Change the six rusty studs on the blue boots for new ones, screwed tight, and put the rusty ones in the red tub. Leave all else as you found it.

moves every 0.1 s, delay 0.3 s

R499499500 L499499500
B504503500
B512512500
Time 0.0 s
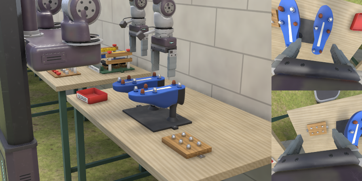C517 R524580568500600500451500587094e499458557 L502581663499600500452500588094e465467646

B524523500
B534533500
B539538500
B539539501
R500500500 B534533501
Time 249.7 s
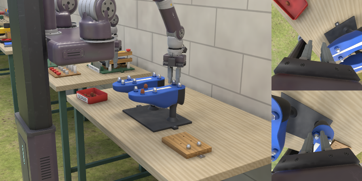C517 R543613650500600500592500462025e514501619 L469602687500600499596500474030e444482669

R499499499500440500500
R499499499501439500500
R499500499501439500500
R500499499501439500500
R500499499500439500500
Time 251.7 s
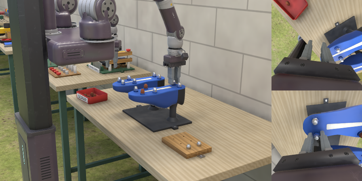C517 R543614650500600500424500435025e514500619 L469602687500600499596500474030e444482669

R499499499501452500475
R499499499500475499500
hold
hold
R499499499500514501500
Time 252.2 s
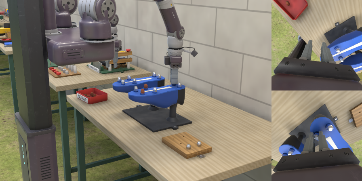C517 R543613651500600500510500401016e514500619 L469602687500600499597500474030e444482669

R499499499500537501500
R499499499500554500500
R499499499500560500500
R499499499500560500500
R499499499500561500500
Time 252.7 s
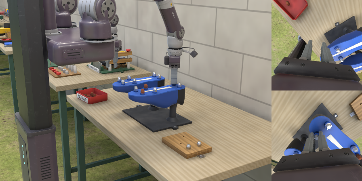C517 R543613651500600500479500402016e514500619 L469602687500600499596500474030e444482669

R499499499500561500500
R500499499499561501500
R500499499499561501500e499503498 Le501500500
R500499499500561500500
R500499499500561500500
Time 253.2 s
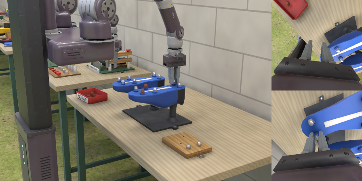C517 R543614651500600500404500474016e514500619 L469602687500600499596500474030e444482669

R500499499500561500500
R500499499500561500500
R500499499500561500500
R500499499500561500500
R500499499500561500500
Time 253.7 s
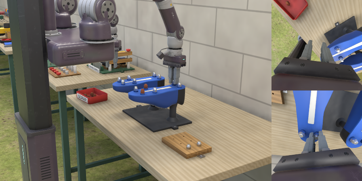C517 R543614651500600500432500574016e514501619 L469602687500600499597500474030e444482669

R500499499499561501500
R500499499499561501500
R500499499500561500500
R500499498500561500500
R500499498500562500500
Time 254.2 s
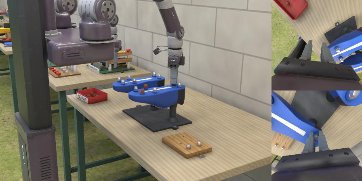C517 R543614651500600500534500594016e514501619 L469602687500600499596500474030e444482669

R500499498499561500500
R500499498499561500500
R500498498499561500500
R500498498500548500500
R500498498500525500500
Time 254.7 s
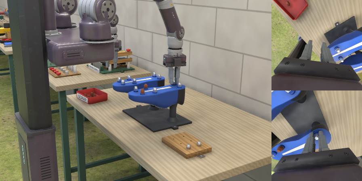C517 R543614651500600500599500512016e514500619 L469602687500600499597500474030e444482669

hold
hold
hold
R500498498500499500510
R500498498500499500509
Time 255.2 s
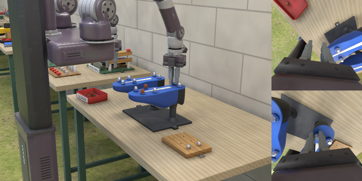C517 R543614651500600500591500458016e514500619 L469602687500600499597500474030e444482669

hold
R499500499
R499500500500487500500
R499499500500464500500
R499499499500446500500
R499499499500440499500
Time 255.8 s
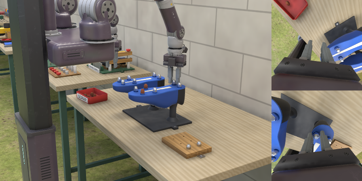C517 R543613650500600500591500459025e514500619 L469602687500600499596500474030e444482669

R499499499501439499500
R499499499501439500500
R499500498500439500500
R499500499500440500500
R499499499500440500500
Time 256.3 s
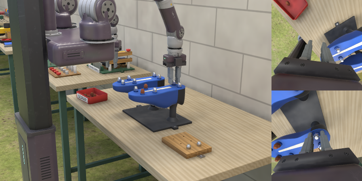C517 R543613651500600500590500543025e514500619 L469602687500600499596500474030e444482669

R500499499500439500500
R500499499500439500500
R499499499500439500500
R499499499501439500500
R499499499501440500500
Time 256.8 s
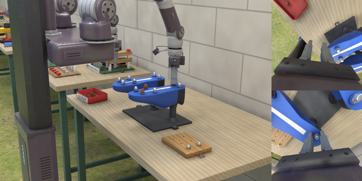C517 R543613650500600500503500600025e514500619 L469602687500600499596500474030e444482669

R500499499500440500500
R500499499500439499500
R500499499501439499500
R499499499501439500500
R499499499500439500500
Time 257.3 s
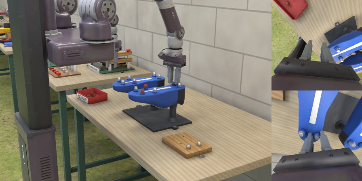C517 R543614650500600500413500549025e514500619 L469602687500600499596500474030e444482669

R499499499500439500500
R500499500500439499500
R500499499500440499500
R499499499501439500500
R499499499501439500500
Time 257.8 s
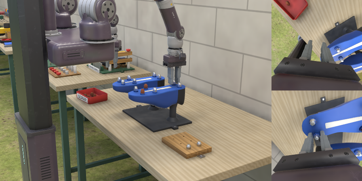C517 R543613650500600500416500445025e514500619 L469602687500600499596500474030e444482669

R500499499500452500475
R499499499500475500500
hold
hold
R499499498500514500500
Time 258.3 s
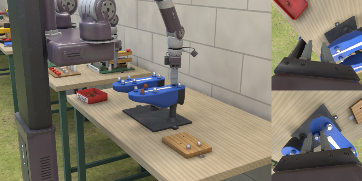C517 R543613651500600500504500400016e514500620 L469602687500600499597500474030e444482669

R499499499500537500500
R499499499500554500500
R499499499500560500500
R499499499500561500500
R499499499499561500500
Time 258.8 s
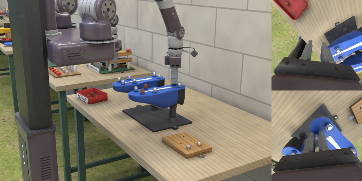C517 R543613651500600500487500401016e514500620 L469602687500600499596500474030e444482669

R499499499499561500500
R499499499500561500500
R499499499500560500500
R499499499500561501500
R500499499500561500500
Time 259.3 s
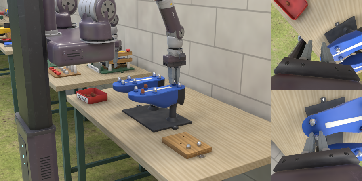C517 R543613650500600500406500465016e514500620 L469602687500600499596500474030e444482669

R500499499500561500500
R500499499500561500500
R500499499500561500500
R500499499500561500500
R500499499500561500500
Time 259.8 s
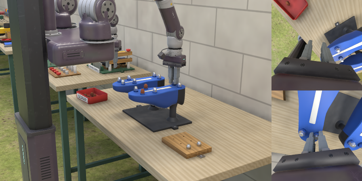C517 R543614650500600500426500567016e514500620 L469602687500600499597500474030e444482669

R500499499500560501500
R500499499500560501500
R500499498500561500500
R500499498499561500500
R500499498499561500500
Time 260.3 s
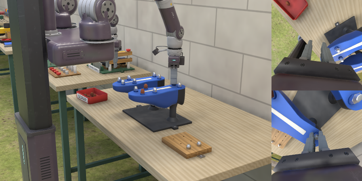C517 R543614651500600500525500597016e514500620 L469602687500600499597500474030e444482669

R500499498500561500500
R500499498500561500500
R500499498499561500500
R500499498499548500500
R499499498500525500500
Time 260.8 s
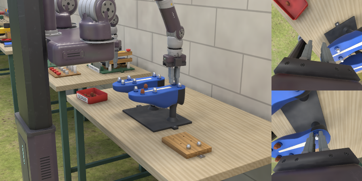C517 R543614651500600500597500523016e514500620 L469602687500600499596500474030e444482669

hold
hold
R499499498500499500510
R499499498500499500509
hold
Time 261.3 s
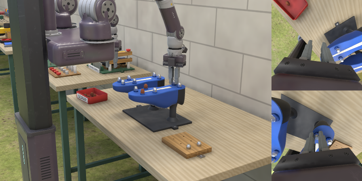C517 R543614651500600500591500458016e514500620 L469602687500600499596500474030e444482669

hold
R500499499500496500500
R500499499500476500500
R499499499500454500500
R499499499500442500500
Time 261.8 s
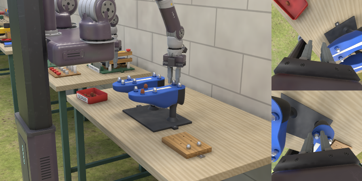C517 R543614650500600500591500459025e514499620 L469602687500600499596500474030e444482669

R499499499500439500500
R500499499500439500500
R499499499501439500500
R499499499501439500500
R499499499500439500500
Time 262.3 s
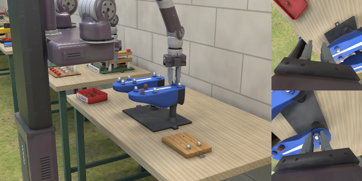C517 R543613650500600500594500533025e515499620 L469602687500600499596500474030e444482669

R500499499500439500500
R500499499500440500500
R499499499501440500500
R499499499501439500500
R499500499500439500500
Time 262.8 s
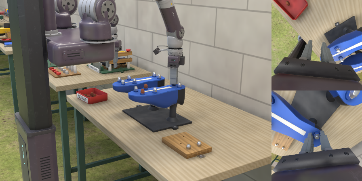C517 R543613650500600500514500599025e515499620 L469602687500600499597500474030e444482669

R500500499500440499500
R499499499500440500500
R499499499500439500500
R499499499501439500500
R500499499501439500500
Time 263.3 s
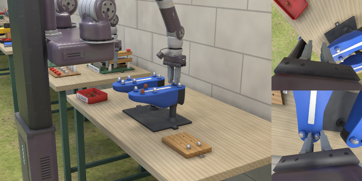C517 R543614650500600500419500558025e515500620 L469602687500600499596500474030e444482669

R500499499500440500500
R500499499500440499500
R499499500501439499500
R499499499501439500500
R499499499500439500500
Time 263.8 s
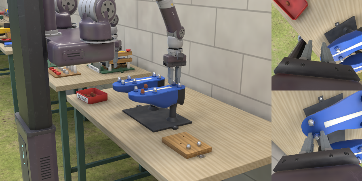C517 R543613650500600500411499455025e515500620 L469602687500600499596500474030e444482669

R500499499500444500475
R499499499500464500500
R499499499501485500500
hold
R499499499500504500500
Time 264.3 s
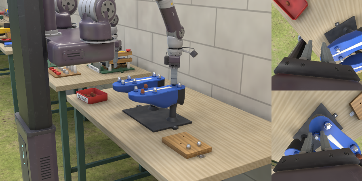C517 R543613650500600500497500400023e515500620 L469602687500600499596500474030e444482669

R499499499500525500500
R499499499500548500500
R499499499500560500500
R499499499499562500500
R499499499499562500500
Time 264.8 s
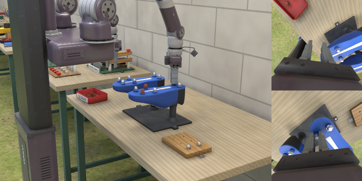C517 R543613651500600500497500400016e515499620 L469602687500600499596500474030e444482669

R499499499500562500500
R499499499500562500500
R499499499500562501500
R499499499500562501500
R500499499500562500500
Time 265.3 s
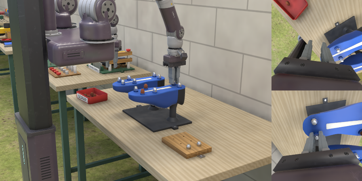C517 R543613650500600500410500457016e515499620 L469602687500600499596500474030e444482669

R500499499500562500500
R500499499500562501500
R500499499500562501500
R500499499500562500500
R500499499500562500500
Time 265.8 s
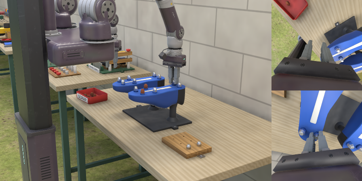C517 R543613650500600500421500562016e515499620 L469602687500600499597500474030e444482669

R500499499500559500500
R500499499500546500500
R500499498500531500500
R500499498500523500500
R500499498499522500500
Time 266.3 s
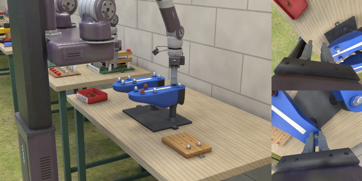C517 R543614651500600500528500596016e515499620 L469602687500600499597500474030e444482669

R500499498500522501500
R500499498500521501500
R500499498500516500500
R499499499500496500500
R499499499500490500500
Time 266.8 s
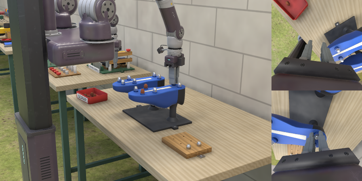C517 R543614651500600500562500578016e515499620 L469602687500600499597500474030e444482669

hold
hold
hold
R499499499500500500511
hold
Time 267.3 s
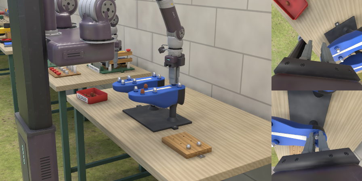C517 R543614651500600500564500577016e515499620 L469602687500600499596500474030e444482669

hold
hold
R500496499 L501499497500502500500
R500488499e500499499 L505499492500508500500e507498499
R500479493e497497497 L512499483500514500500e515496498
R501473476500499499500e496493492 L522499472500517500500e525495493
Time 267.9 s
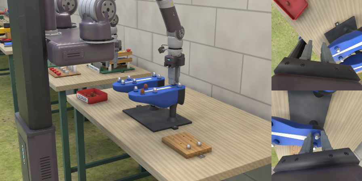C517 R543613651499600500564500577027e515499620 L469602687500600499596500474030e444482669

R502474457500498499503 L529499461500517500500
R503482441501498500500 L535499455500517499500
R503492433500498500500 L537499451499517499500
R504499431499497500500 L538499450499517499500
R504503432499497500500 L538499451499517499500
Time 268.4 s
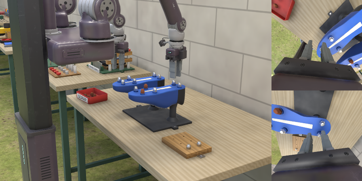C517 R544603639500600500563499578030e512491613 L479602675499600500587501450030e453481666

R504506433499498500500 L538499452499517499500
R504510433499498500500 L537499454499517499500
R503515433499497500500 L533499458499517499500
R503520435499497500500 L527498464498516499500
R503527439499498500500 L519498474498513500500
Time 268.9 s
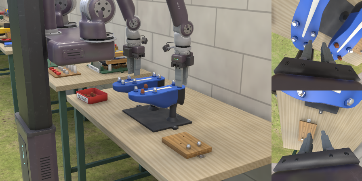C517 R546604605500600501559499581030e516484593 L499602650499600501568501426030e463484652

R502535443499498499500 L512499484499510500500
R502545451498497499500
R501551461 L500499499499502499500
R500552474499498500500
R500548485499497499500
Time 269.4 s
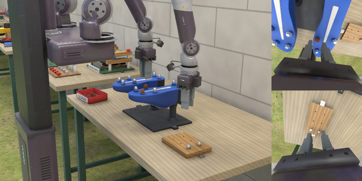C517 R548618573500600501555499583030e524492573 L510602636499600500549501413030e470488644

R500537493
R499523497499498499500
R499510499
R499502500500500499500
hold
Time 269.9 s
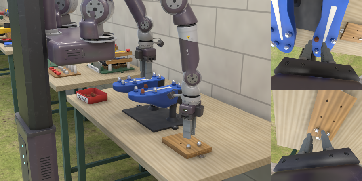C517 R549641564499600500552500586030e531514565 L510602636500600499548499412030e470488644

hold
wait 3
R498499501 L498500501
R498499502 L498499502
hold
L498499501
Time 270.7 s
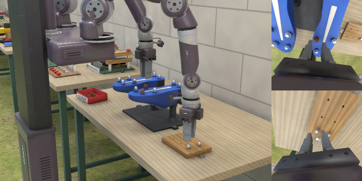C517 R549643563500600500551500586030e532517564 L510602636500600499548500412030e470488644

hold
hold
R499503500 L499504500
R499509500 L499511499
R499514500 L499516499
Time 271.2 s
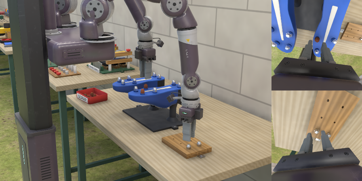C517 R549643564500600500551500586030e532517565 L510602636500600499548499412030e470488644

R500516499 L499517499
R500514499 L499515500
R499511500 L499512500
R498507501 L499508500
R498505501 L498505501
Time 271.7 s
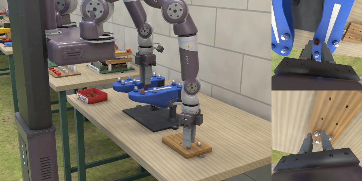C517 R549649563500600500551500586030e532522564 L510609636499600499548500412030e472492643

L499502501
R499500500
L499500500
R499499500500500500482 L498499500501500500470
L498499500
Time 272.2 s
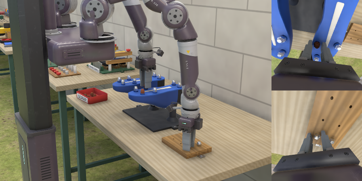C517 R549653564500600500551500586030e532527564 L510613636499600499548500412030e474496643

hold
hold
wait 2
R499495500 L499499500499476500500
R499490500500499500500 L499499500499452500500
R499484501502494500500 L499499500500440500500
